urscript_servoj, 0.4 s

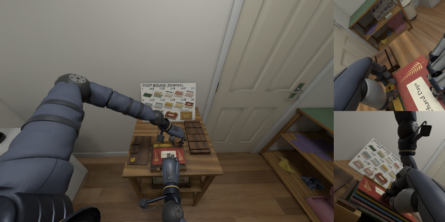R joints -12 0 -54 110 -69 -36 57, 398 121 77, 68 25 -69, 64 24 73, 0, tips 12 49 122, 21 51 126, 4 54 127, -13 51 122, -27 53 109. L joints 104 36 -133 103 111 -18 -21, 503 95 86, 0 0 -100, -36 93 0, 12, tips 18 -33 123, 23 -58 125, 4 -63 125, -10 -42 56, -22 -42 51. Torso joints 758. Base. Camera 129 28 631, 74 25 -63, 32 -95 0
servoj([-0.2079, -0.0044, -0.9378, 1.9259, -1.1963, -0.6300, 0.9899]) # right
rq_move(255) # right
set_thumb([0.012, 0.049, 0.122]) # right
set_index([0.021, 0.051, 0.126]) # right
set_middle([0.004, 0.054, 0.127]) # right
set_ring([-0.013, 0.051, 0.122]) # right
set_little([-0.027, 0.053, 0.109]) # right
servoj([1.8175, 0.6268, -2.3268, 1.7950, 1.9291, -0.3110, -0.3734]) # left
rq_move(222) # left
set_thumb([0.018, -0.033, 0.123]) # left
set_index([0.023, -0.058, 0.125]) # left
set_middle([0.004, -0.063, 0.125]) # left
set_ring([-0.010, -0.042, 0.056]) # left
set_little([-0.022, -0.042, 0.051]) # left
set_torso([0.758])
set_base([0.000, 0.000, 0.0000])

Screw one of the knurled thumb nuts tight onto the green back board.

servoj([-0.2036, -0.0051, -0.9342, 1.9189, -1.1864, -0.6306, 0.9874]) # right
set_thumb([0.015, 0.048, 0.122]) # right
set_index([0.021, 0.047, 0.124]) # right
set_middle([0.004, 0.049, 0.124]) # right
set_ring([-0.013, 0.050, 0.122]) # right
servoj([1.5948, 0.6784, -2.0049, 1.6256, 2.1311, -0.6736, -0.9431]) # left
rq_move(254) # left
set_thumb([0.014, -0.067, 0.106]) # left
set_index([0.021, -0.042, 0.118]) # left
set_middle([0.005, -0.041, 0.114]) # left
set_ring([-0.010, -0.043, 0.056]) # left
set_little([-0.021, -0.042, 0.051]) # left
set_base([0.000, 0.000, -0.0003])
